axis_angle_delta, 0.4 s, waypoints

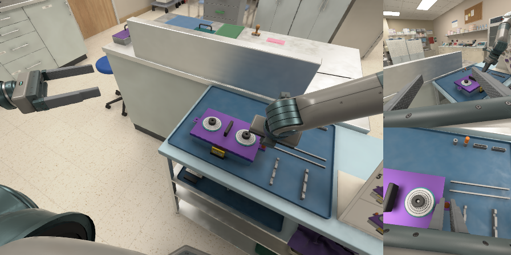R 574 -102 81, 44 -9 -89, -19 -98 0, 14. L 447 437 306, 72 -69 -7, -69 -72 4, 128. Base. Camera 126 27 601, 62 21 -75, 32 -95 0

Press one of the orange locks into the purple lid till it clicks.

right position: 0.1 -0.1 -1.4; rotation: 0.36 0.79 0.49 0.8; gripper: 0.0
left position: 0.1 0.0 -0.1
base: 0.0 0.1 0.0
